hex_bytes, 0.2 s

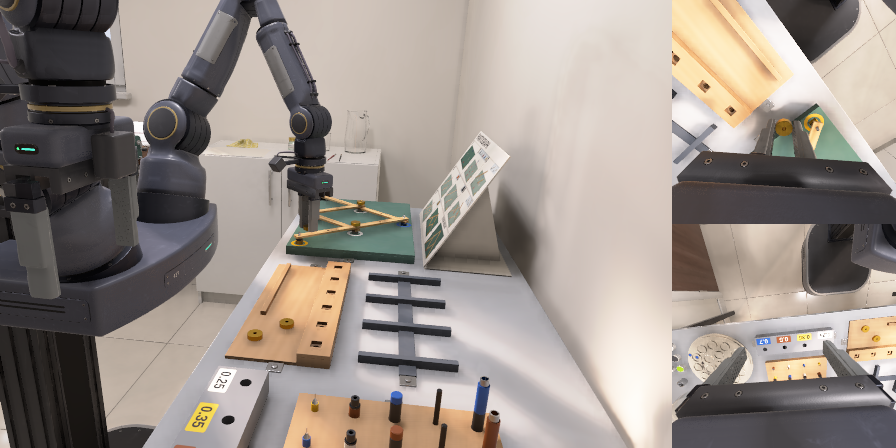R -218 174 413, 0 100 0, 14 0 99, 110. L -48 340 1023, 0 100 -1, -61 0 79, 24. Base. Camera 430, 1 31 95, 100 -4 0

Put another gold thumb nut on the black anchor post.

8008008008008008000006889A97FB7EF7FA637FFF800800800
